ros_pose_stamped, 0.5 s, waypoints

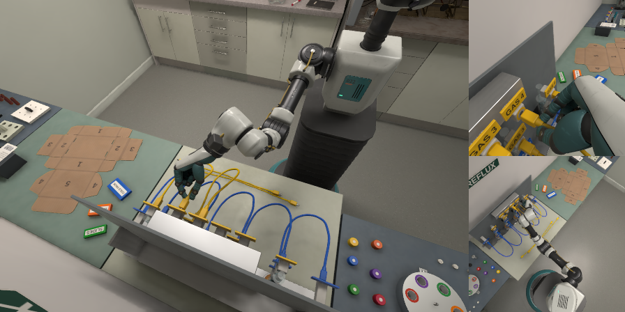R 692 -377 1162, 65 14 -75, 20 -98 0, 0, tips 14 38 124, 16 56 125, 6 44 73, -10 40 64, -21 39 58. Base. Camera 859 -157 1679, -52 -24 -82, -37 93 -4
pose: {position: {x: 0.6922, y: -0.3770, z: 1.1622}, orientation: {x: -0.931, y: -0.095, z: -0.351, w: 0.038}}
gripper: {position: 0.0000}
thumb: {thumb_x: 0.0137, thumb_y: 0.0375, thumb_z: 0.1238}
index: {index_x: 0.0162, index_y: 0.0558, index_z: 0.1249}
middle: {middle_x: 0.0063, middle_y: 0.0438, middle_z: 0.0730}
ring: {ring_x: -0.0101, ring_y: 0.0402, ring_z: 0.0643}
little: {little_x: -0.0210, little_y: 0.0392, little_z: 0.0582}
base: {forward: 0.0000, left: 0.0000, turn_left: 0.000}

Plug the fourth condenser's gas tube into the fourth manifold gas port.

pose: {position: {x: 0.7105, y: -0.3695, z: 1.1608}, orientation: {x: -0.929, y: -0.096, z: -0.354, w: 0.038}}
gripper: {position: 0.0004}
thumb: {thumb_x: 0.0170, thumb_y: 0.0561, thumb_z: 0.1166}
index: {index_x: 0.0195, index_y: 0.0379, index_z: 0.1170}
middle: {middle_x: 0.0063, middle_y: 0.0439, middle_z: 0.0671}
ring: {ring_x: -0.0099, ring_y: 0.0401, ring_z: 0.0585}
little: {little_x: -0.0208, little_y: 0.0392, little_z: 0.0539}
base: {forward: -0.0001, left: 0.0000, turn_left: -0.001}
